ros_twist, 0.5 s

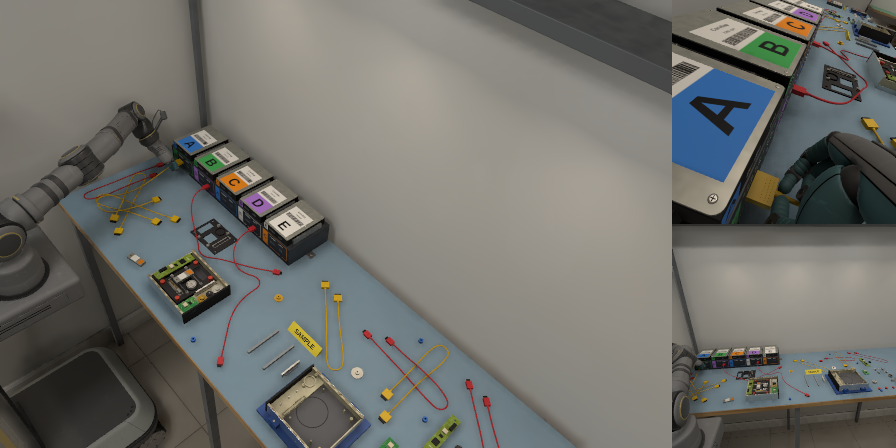R 627 182 31, 43 12 -89, -17 -96 -21, 0, tips 14 31 89, 15 48 91, 5 36 59. Base. Camera -26 -1078 1203, 54 45 -72, 71 -70 10

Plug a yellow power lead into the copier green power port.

twist: {linear: {x: -0.040, y: 0.001, z: 0.077}, angular: {x: 0.00, y: 0.00, z: 0.00}}
gripper: {position: 0.012}
thumb: {thumb_x: 0.002, thumb_y: -0.009, thumb_z: 0.001}
index: {index_x: -0.002, index_y: 0.006, index_z: 0.000}
middle: {middle_x: 0.001, middle_y: 0.000, middle_z: 0.004}
cmd_vel: {linear: {x: 0.000, y: 0.000}, angular: {z: 0.000}}
